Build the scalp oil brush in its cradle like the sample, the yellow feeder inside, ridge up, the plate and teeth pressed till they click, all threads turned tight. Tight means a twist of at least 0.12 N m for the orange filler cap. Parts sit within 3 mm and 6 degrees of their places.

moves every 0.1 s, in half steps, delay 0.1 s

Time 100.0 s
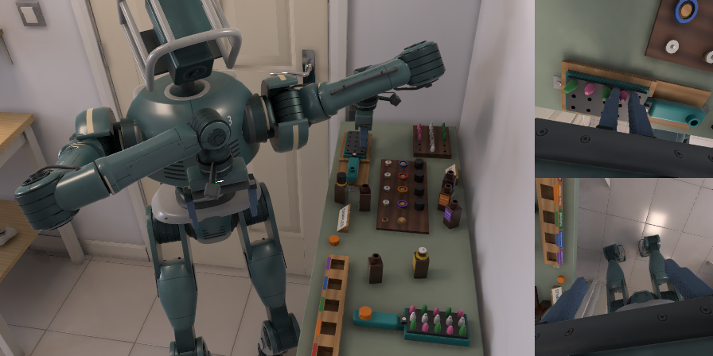C538 R463680452500600500403500475110e395637421 L552726578500600500479500402014e572633517

L559474510
L583488512
L592498513500498500505
L596502515
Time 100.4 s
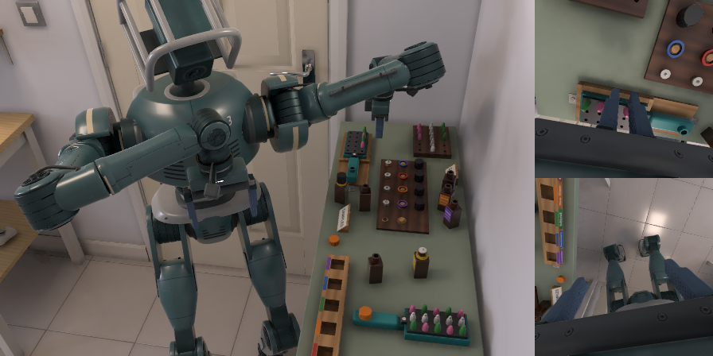C538 R463680452500600500403500475110e395637421 L566721580500600500480500402014e571632513

L596502515
L597502516498500499500
L596502515
L596502515
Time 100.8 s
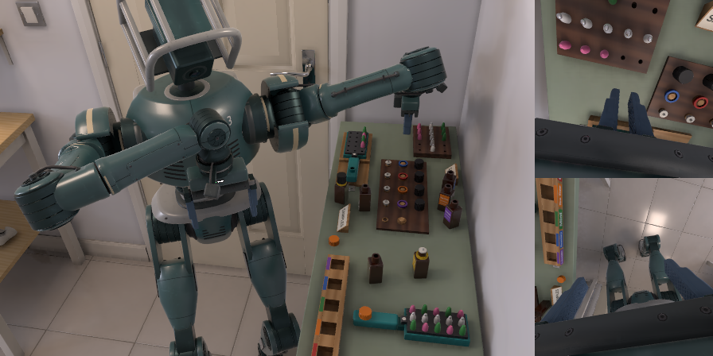C538 R463680452500600500403500475110e395637421 L589722584499600500480499402019e573637517

L596502515501498498500
L594502514
L587504514
L563514512
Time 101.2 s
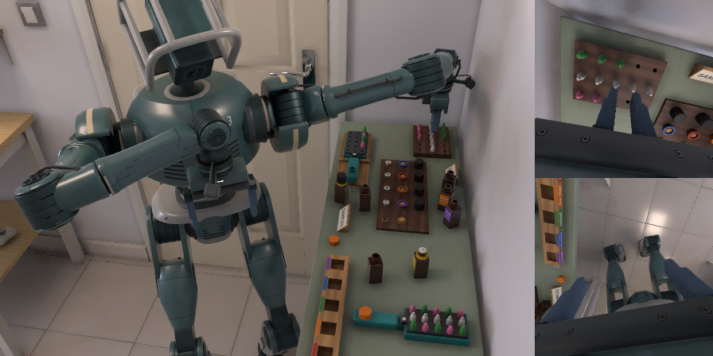C538 R463680452500600500403500475110e395637421 L607722586499600500481500402019e575643522

L535524507
L515518502
hold
hold
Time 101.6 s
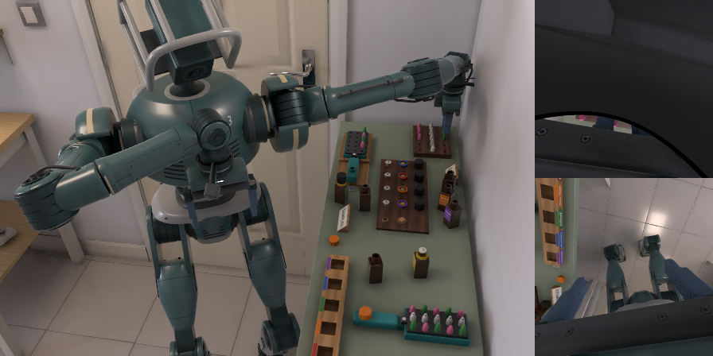C538 R463680452500600500403500475110e395637421 L614726588500600500481500402019e576648527

L500500500
L500502500
L500510500
L499522502
L501528503
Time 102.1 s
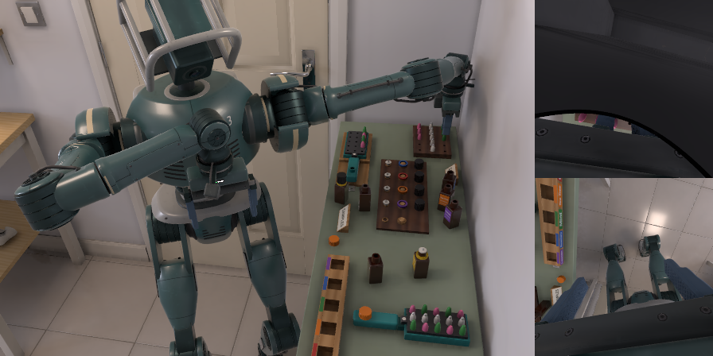C538 R463680452500600500403500475110e395637421 L614727588500600500481500402019e576648527

L502530501
L500526500
L500520500
hold
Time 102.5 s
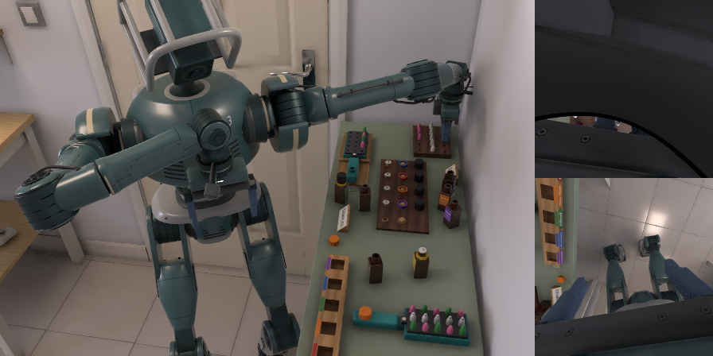C538 R463680452500600500403500475110e395637421 L614733588500600500481500402019e576650529

L500502500
L500500500500500500487
hold
hold
